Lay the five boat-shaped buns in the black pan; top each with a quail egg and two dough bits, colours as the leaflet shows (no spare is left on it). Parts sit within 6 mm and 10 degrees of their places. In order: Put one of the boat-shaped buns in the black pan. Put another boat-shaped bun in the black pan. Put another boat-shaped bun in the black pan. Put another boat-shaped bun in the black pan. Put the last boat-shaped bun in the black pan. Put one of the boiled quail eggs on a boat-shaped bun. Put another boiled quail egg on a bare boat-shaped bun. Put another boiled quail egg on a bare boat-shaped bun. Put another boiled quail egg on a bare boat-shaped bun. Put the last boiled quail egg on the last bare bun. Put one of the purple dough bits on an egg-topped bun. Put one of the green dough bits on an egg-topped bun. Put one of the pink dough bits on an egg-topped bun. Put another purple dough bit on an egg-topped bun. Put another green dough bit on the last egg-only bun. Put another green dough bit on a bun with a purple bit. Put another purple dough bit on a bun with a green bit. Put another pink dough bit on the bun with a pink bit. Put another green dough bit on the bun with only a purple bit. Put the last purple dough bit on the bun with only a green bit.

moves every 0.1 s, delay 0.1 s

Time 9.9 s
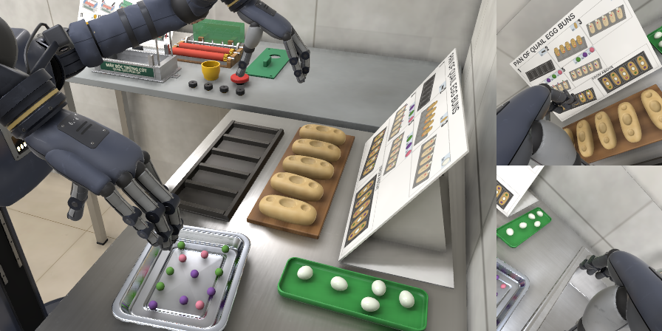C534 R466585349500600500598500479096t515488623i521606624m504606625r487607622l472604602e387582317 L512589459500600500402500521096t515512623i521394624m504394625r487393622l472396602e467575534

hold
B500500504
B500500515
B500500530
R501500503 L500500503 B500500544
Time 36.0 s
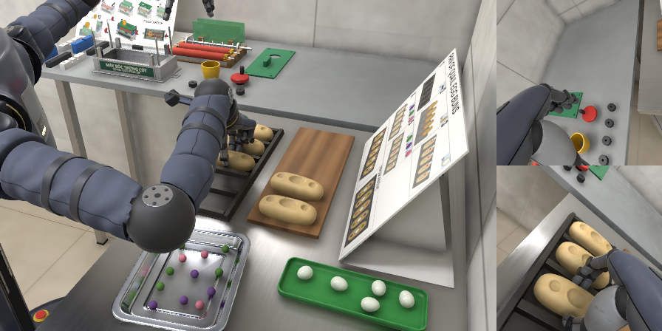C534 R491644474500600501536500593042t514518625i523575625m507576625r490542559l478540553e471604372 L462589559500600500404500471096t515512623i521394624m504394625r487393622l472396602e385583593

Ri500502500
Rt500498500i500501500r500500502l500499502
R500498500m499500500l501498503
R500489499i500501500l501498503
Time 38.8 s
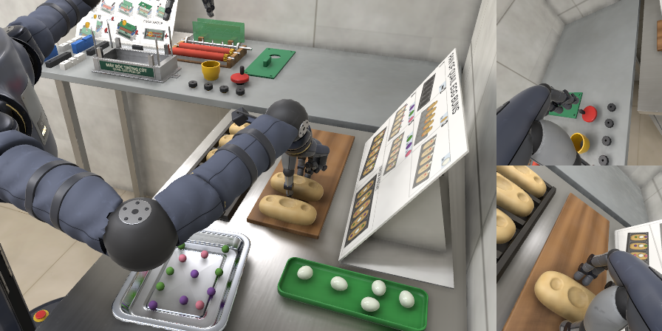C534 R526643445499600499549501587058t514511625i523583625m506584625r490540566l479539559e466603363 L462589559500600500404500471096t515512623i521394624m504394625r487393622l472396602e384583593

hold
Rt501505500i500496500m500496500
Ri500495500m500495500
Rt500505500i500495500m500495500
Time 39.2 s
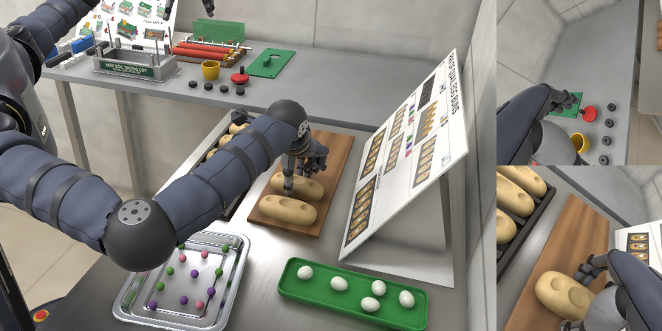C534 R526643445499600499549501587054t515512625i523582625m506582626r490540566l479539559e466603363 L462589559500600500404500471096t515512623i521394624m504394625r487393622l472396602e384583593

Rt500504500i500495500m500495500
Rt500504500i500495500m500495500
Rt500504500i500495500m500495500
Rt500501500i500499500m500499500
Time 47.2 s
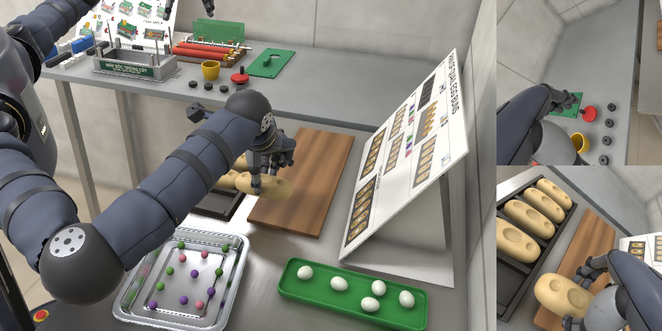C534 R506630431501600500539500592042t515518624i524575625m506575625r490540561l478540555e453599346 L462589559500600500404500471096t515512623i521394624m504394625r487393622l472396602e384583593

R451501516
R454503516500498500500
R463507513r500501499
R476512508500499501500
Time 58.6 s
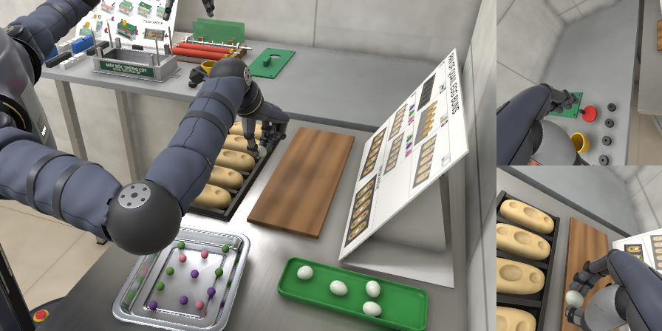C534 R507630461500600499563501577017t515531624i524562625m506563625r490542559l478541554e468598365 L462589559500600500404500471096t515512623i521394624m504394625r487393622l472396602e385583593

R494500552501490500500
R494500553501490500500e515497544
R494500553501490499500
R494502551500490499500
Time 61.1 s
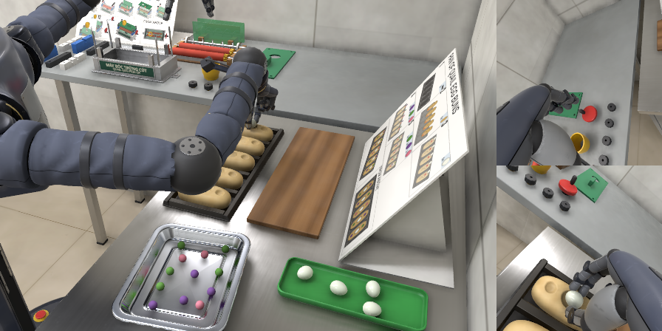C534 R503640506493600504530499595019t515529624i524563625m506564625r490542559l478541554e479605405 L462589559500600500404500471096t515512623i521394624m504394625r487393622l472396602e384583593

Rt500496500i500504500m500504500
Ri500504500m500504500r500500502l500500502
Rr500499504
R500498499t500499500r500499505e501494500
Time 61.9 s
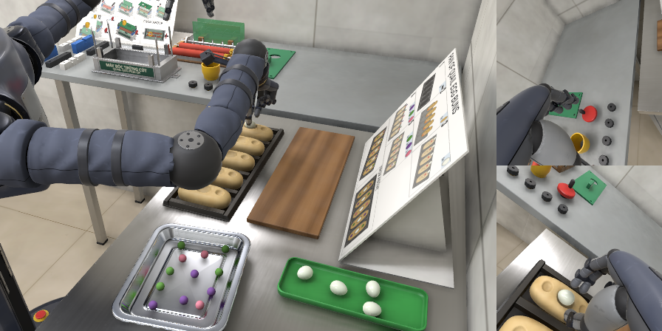C534 R503634503493600503528500596029t515525624i524569625m507569625r490540564l478540557e479602404 L462589559500600500404500471096t515512623i521394624m504394625r487393622l472396602e385583593

R510489451500490498500
R510497447499489498500
R510500447499489498500l501499501e493502464
R510500447499489498500e491501464
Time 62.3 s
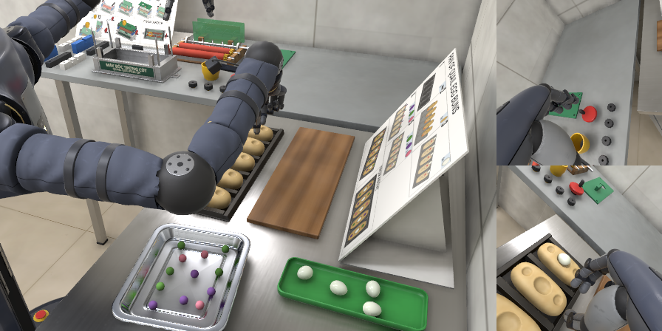C534 R507630481496600501514499599029t515525624i524569625m507569625r490540566l478540558e477602390 L462589558500600500404500471096t515512623i521394624m504394625r487393622l472396602e385583593

R510500447499489498500e490502467
R510500446499489499500e489504470
R511500446499489499500e489502473
R511501447499489499500e489501476
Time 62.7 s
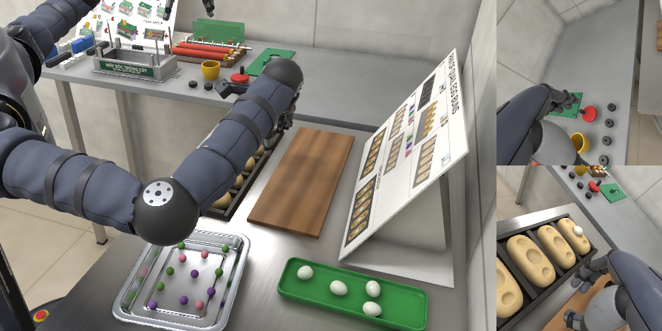C534 R512630458499600500497500600029t515525624i524569625m507569625r490540566l478540559e472603374 L462589559500600500404500471096t515512623i521394624m504394625r487393622l472396602e384583593

R511500447500489499500e489501478
R511499447500489500500e490498481
R511500447499489500500
R511500447499489500500
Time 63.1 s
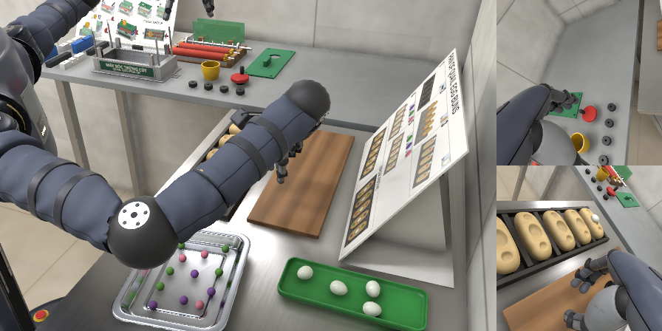C534 R516630434500600500480500598029t515525624i524569625m507569625r490540566l478540559e467604364 L462589559500600500404500471096t515512623i521394624m504394625r487393622l472396602e384583593

R511501447499490500500
R511500447500490500500
R511500447500489501500
R511501447499489500500
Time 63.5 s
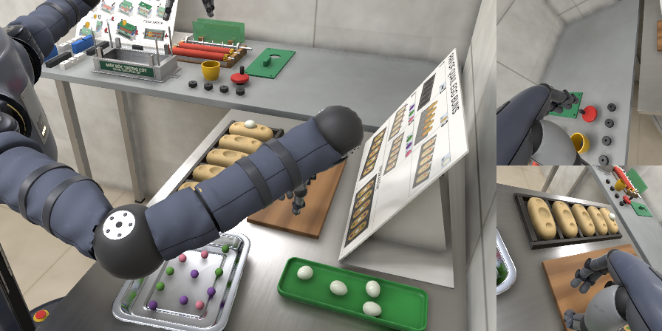C534 R521630410500600501465500594029t515525624i524569625m507569625r490540566l478540559e464603359 L462589559500600500404500471096t515512623i521394624m504394625r487393622l472396602e384583593

R510504450499490500500e501491501
R509507455499490500500
R506513469499492500500
R504517484499495500500
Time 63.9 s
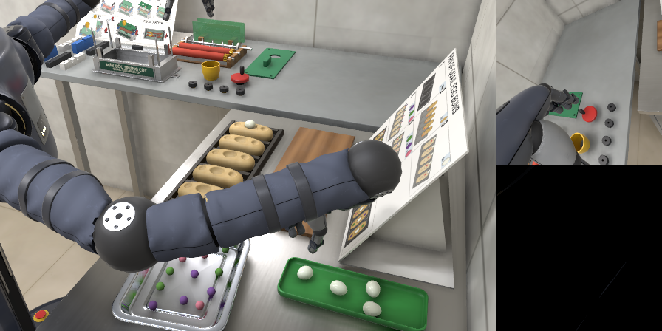C534 R524632389500600501451499587029t515525624i524569625m507569625r490540566l478540559e464600360 L462589559500600500404500471096t515512623i521394624m504394625r487393622l472396602e384583593

R502512494498497500500
hold
hold
hold
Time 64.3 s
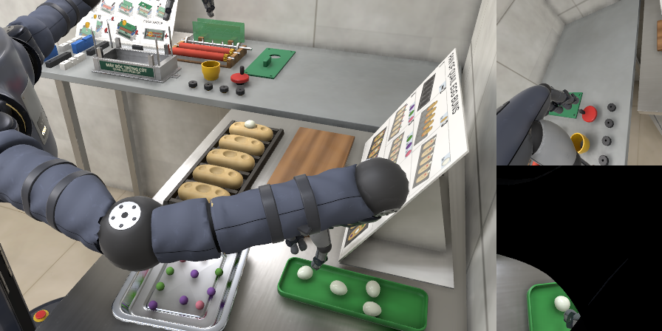C534 R525637387500600499448501585029t515525624i524569625m507569625r490540566l478540559e465601361 L462589559500600500404500471096t515512623i521394624m504394625r487393622l472396602e384583593

hold
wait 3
R500500501
hold
hold
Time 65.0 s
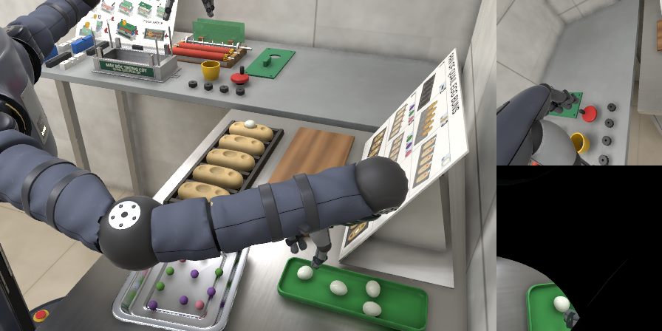C534 R525637387500600499448501585029t515525624i524569625m507569625r490540566l478540559e465601361 L462589559500600500404500471096t515512623i521394624m504394625r487393622l472396602e384583593

hold
R500511499501501500500
R500521499
R500523499
R500519500
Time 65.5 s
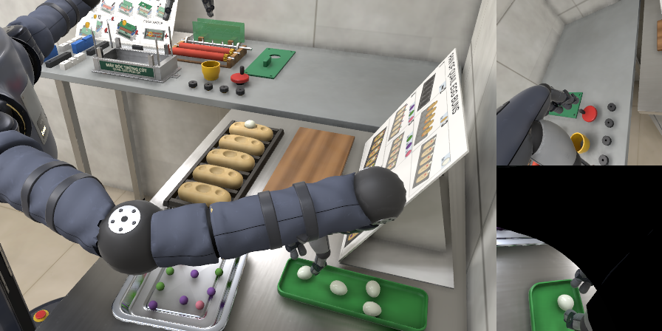C534 R525641387500600500448500586029t515525624i524569625m507569625r490540566l478540559e465603361 L462589559500600500404500471096t515512623i521394624m504394625r487393622l472396602e384583593

R500511500
hold
hold
hold
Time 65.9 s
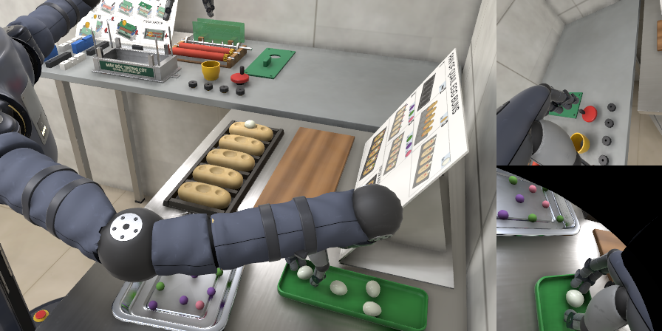C534 R525646387500600500448500586029t515525624i524569625m507569625r490540566l478540559e465606361 L462589559500600500404500471096t515512623i521394624m504394625r487393622l472396602e384583593

Rt500504500i500496500m500496500
Rm500495500
Rt500504500i500496500m500495500
Rt500504500i500495500m500495500
Rt500504500m500495500
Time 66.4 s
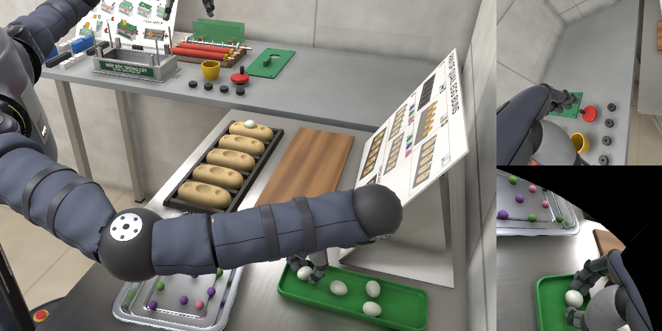C534 R525646387500600500448500586022t515528624i524565625m507564625r490540566l478540559e465606361 L462589559500600500404500471096t515512623i521394624m504394625r487393622l472396602e384583593

Ri500495500m500495500
Rt500501500i500499500m500499500
Rt501505498i499498499m500498498r500500499
R500497500t501506498r500500497l501500498
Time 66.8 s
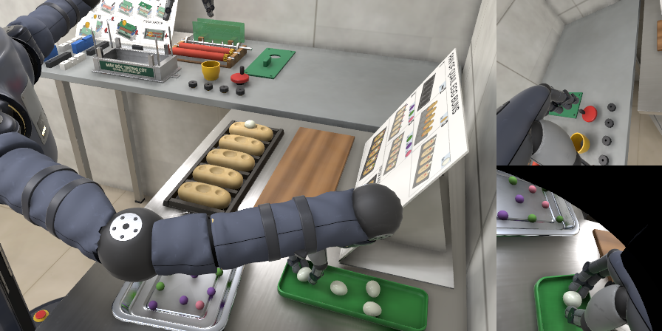C534 R525646387500600500448500586017t515529625i524562626m507561626r490540566l478540559e465606361 L462589559500600500404500471096t515512623i521394624m504394625r487393622l472396602e384583593

R500484500t501507498i499496499m500497499
R499469503500502500500r500500497l501500497
R495463514500506500500t500506499r500500497
R492465527500510500500l500500498e494491491
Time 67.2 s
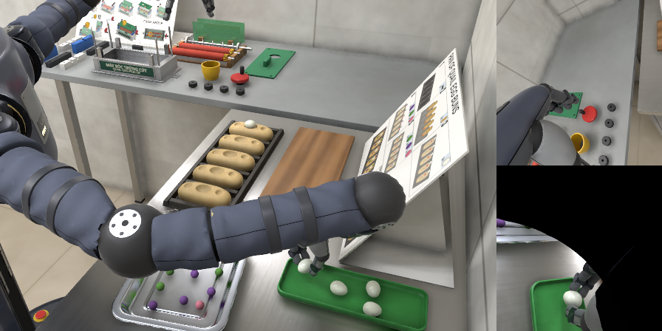C534 R525640387500600500450500586016t515530624i523562625m507561625r490540563l479540557e465603361 L463589559500600500404500471096t515512623i521394624m504394625r487393622l472396602e384583593

R488479539500513500500e492497488
R486493548501514501500i500497499r500501498l500501498e492505490
R485500552501514501500e495507494
R485501553501513500500e497506497
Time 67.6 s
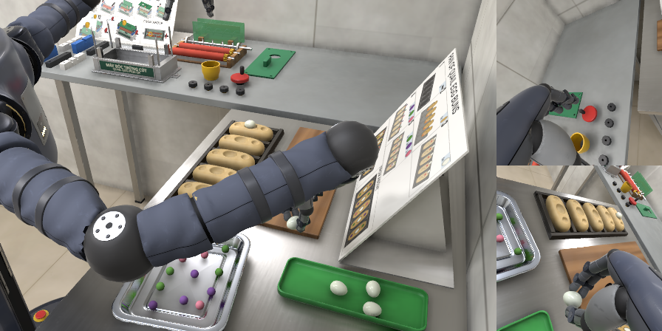C534 R520630403500600500466500594016t515530624i524562625m507561625r490540561l479540555e462602357 L462589559500600500404500471096t515512623i521394624m504394625r487393622l472396602e385583593

R484501554501513500500e500502500
R484500554501514500500e503502504
R485500553501514500500e505502507
R485501553501513500500
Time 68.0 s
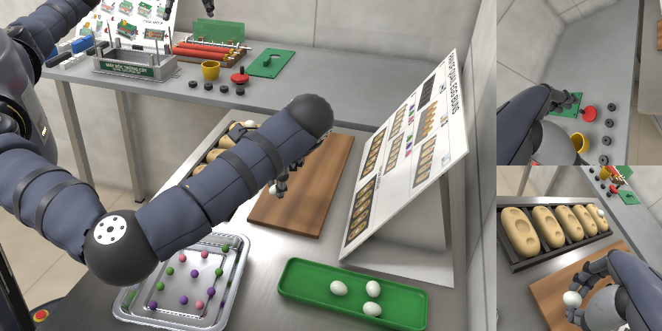C534 R514630427500600500485500599016t515530624i524562625m507561625r490541560l479541554e462603357 L462589559500600500404500471096t515512623i521394624m504394625r487393622l472396602e385584593

R485501553500513500500
R484500553500513500500
R484500553501513500500
R485500553501514499500
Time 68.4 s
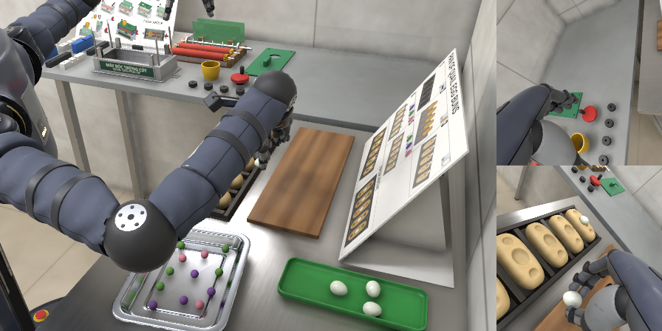C534 R508630450500600500505500600016t515530624i524562625m507561625r490541560l479541554e467603364 L462589559500600500404500471096t515512623i521394624m504394625r487393622l472396602e385584593

R485500552501514499500e514494529
R485500552500513500500e514493533
R485501550500513500500e513495535
R486504546501512500500e511497536
